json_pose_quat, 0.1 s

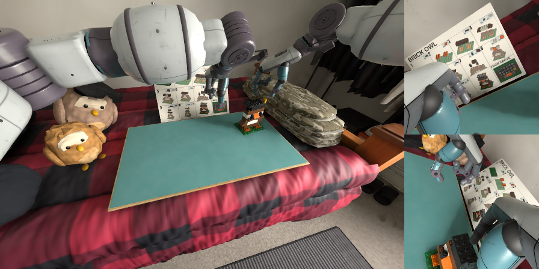R 759 -362 225, 0 -1 -100, 52 86 -1, 22, tips 21 28 153, 22 88 154, 9 54 93. L 748 -145 206, 1 0 -100, -98 -22 -1, 38, tips 22 -18 143, 22 -98 145, 9 -54 93. Camera 263 -13 481, 73 -12 -68, -16 -99 0
{"right": {"position": [0.759, -0.362, 0.225], "rotation": [0.002, -0.268, -0.963, 0.003], "gripper": 0.022, "thumb": [0.021, 0.028, 0.153], "index": [0.022, 0.088, 0.154], "middle": [0.009, 0.054, 0.093]}, "left": {"position": [0.748, -0.145, 0.206], "rotation": [0.002, -0.780, 0.626, -0.002], "gripper": 0.038, "thumb": [0.022, -0.018, 0.143], "index": [0.022, -0.098, 0.145], "middle": [0.009, -0.054, 0.093]}}

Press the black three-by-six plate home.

{"right": {"position": [0.741, -0.393, 0.242], "gripper": 0.036, "thumb": [0.021, 0.017, 0.153], "index": [0.021, 0.099, 0.154], "middle": [0.008, 0.054, 0.092]}, "left": {"position": [0.748, -0.145, 0.207], "thumb": [0.022, -0.019, 0.143], "index": [0.022, -0.099, 0.145], "middle": [0.009, -0.054, 0.092]}}
